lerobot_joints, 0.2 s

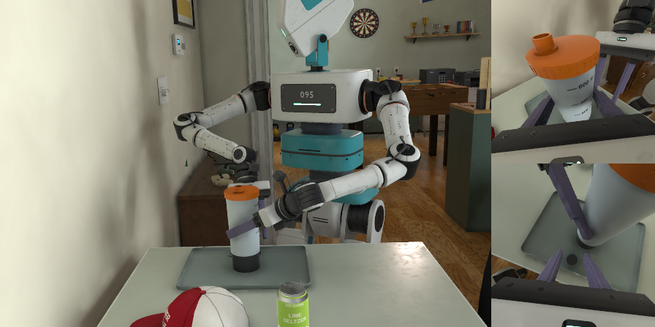R joints 71 37 -100 115 -135 55 47, 446 -35 63, 36 35 -87, 70 -72 0, 51. L joints 58 25 -69 64 -59 60 -81, 532 -21 121, -7 -86 -50, -100 8 0, 85. Torso joints 374. Base. Camera 1534 699 603, -80 -55 -23, -56 83 -5
{"right_j1.pos": 70.8, "right_j2.pos": 36.7, "right_j3.pos": -100.0, "right_j4.pos": 114.8, "right_j5.pos": -135.3, "right_j6.pos": 55.3, "right_j7.pos": 46.7, "right_grip.pos": 40, "left_j1.pos": 57.6, "left_j2.pos": 25.5, "left_j3.pos": -69.1, "left_j4.pos": 63.9, "left_j5.pos": -58.6, "left_j6.pos": 59.7, "left_j7.pos": -81.1, "left_grip.pos": 66, "t1.pos": 373.9, "forward.pos": 0.0, "left.pos": 0.0, "turn_left.pos": 0.0}

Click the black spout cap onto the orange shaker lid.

{"right_j1.pos": 69.6, "right_j2.pos": 36.4, "right_j3.pos": -100.3, "right_j4.pos": 113.7, "right_j5.pos": -136.6, "right_j6.pos": 54.6, "right_j7.pos": 46.8, "right_grip.pos": 40, "left_j1.pos": 57.7, "left_j2.pos": 25.5, "left_j3.pos": -69.1, "left_j4.pos": 63.9, "left_j5.pos": -58.6, "left_j6.pos": 59.7, "left_j7.pos": -81.0, "left_grip.pos": 56, "t1.pos": 373.9, "forward.pos": 0.0, "left.pos": 0.0, "turn_left.pos": 0.0}
